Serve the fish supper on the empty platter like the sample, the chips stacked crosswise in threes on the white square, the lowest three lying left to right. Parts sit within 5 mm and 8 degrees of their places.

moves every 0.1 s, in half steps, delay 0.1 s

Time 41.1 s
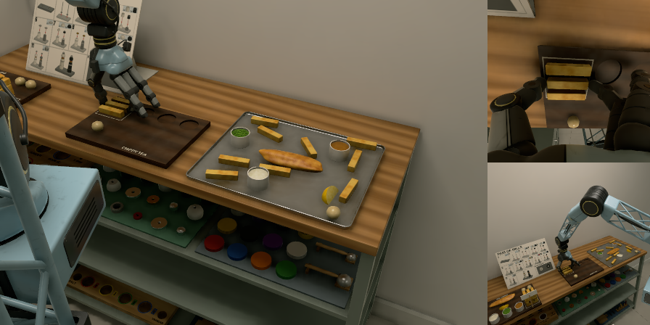C537 R409676557503600499590497457078t500446676i530614665m500548678r470613666e381528478

R500470500t500497500i500504497m500505500r500504497
R500468500t500500499i500507495m500503500r500507494
R500478500t500501500i500508493r500509493
Ri500506495r500507494
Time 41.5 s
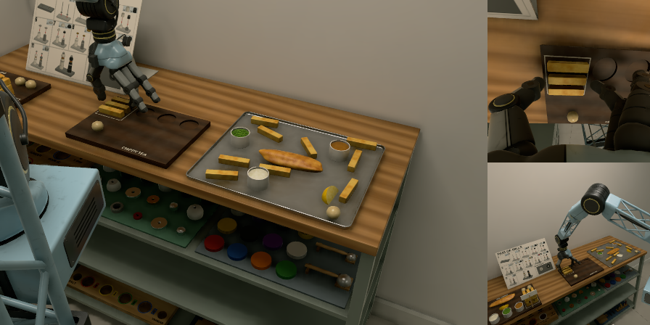C537 R409672557503600499590497457086t500443676i530618663m500553678r470616664e381525476

Ri500505496r500505496
Ri500505496
Rr500504497
R502488499t500503500i500502498m500497500r500502498
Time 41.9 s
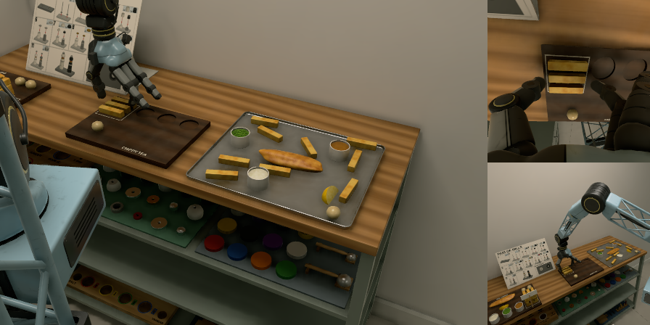C537 R409671557503600499590497457086t500444676i530623659m500553678r470622659e381524476

R503468498t500507500m500493500e494484487
R519450485t500510500m500490500
R545442466t500512500m500489500
R573446444t500512500m500488500
